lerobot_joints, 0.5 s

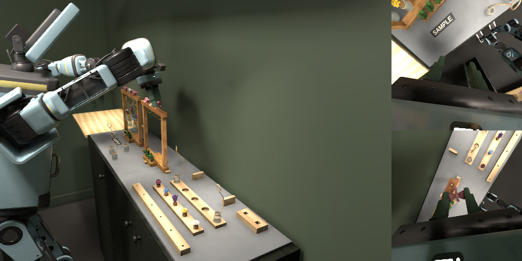R joints 131 17 -101 85 102 -99 -65, 496 -102 323, 19 -24 -95, -78 -63 0, 31. L joints 135 75 -109 122 -75 97 -3, 348 362 236, -1 -1 -100, -76 -65 2, 51. Torso joints 502. Base. Camera 45 -1235 602, 46 83 -31, 87 -49 1
{"right_j1.pos": 130.8, "right_j2.pos": 16.9, "right_j3.pos": -100.7, "right_j4.pos": 85.0, "right_j5.pos": 101.9, "right_j6.pos": -99.3, "right_j7.pos": -65.0, "right_grip.pos": 28, "left_j1.pos": 135.1, "left_j2.pos": 74.5, "left_j3.pos": -109.5, "left_j4.pos": 121.7, "left_j5.pos": -74.6, "left_j6.pos": 96.6, "left_j7.pos": -3.1, "left_grip.pos": 46, "t1.pos": 502.3, "forward.pos": 0.0, "left.pos": 0.0, "turn_left.pos": 0.0}

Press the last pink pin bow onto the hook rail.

{"right_j1.pos": 128.9, "right_j2.pos": 18.0, "right_j3.pos": -96.1, "right_j4.pos": 85.2, "right_j5.pos": 98.0, "right_j6.pos": -92.6, "right_j7.pos": -97.4, "right_grip.pos": 23, "left_j1.pos": 135.1, "left_j2.pos": 74.5, "left_j3.pos": -109.6, "left_j4.pos": 121.6, "left_j5.pos": -74.6, "left_j6.pos": 96.6, "left_j7.pos": -3.2, "left_grip.pos": 46, "t1.pos": 502.5, "forward.pos": -0.2, "left.pos": 0.0, "turn_left.pos": 0.0}
